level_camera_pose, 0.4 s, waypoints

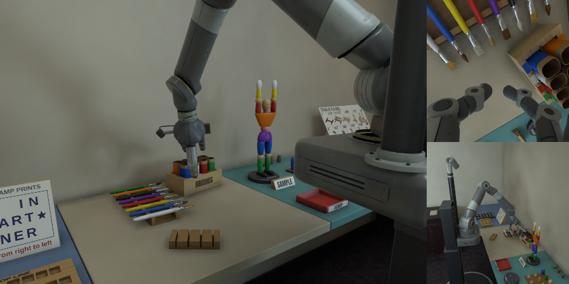R -61 282 958, 9 97 23, -5 -23 97, 17, tips 0 -21 176, 30 125 157, 0 19 178, -30 124 157. Base. Camera 403, 0 20 98, 100 0 0
R485570490509597523495477597017t500500500i500500500m500500500r500500500 B500500500

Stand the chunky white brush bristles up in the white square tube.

R476579460499594533450471581017
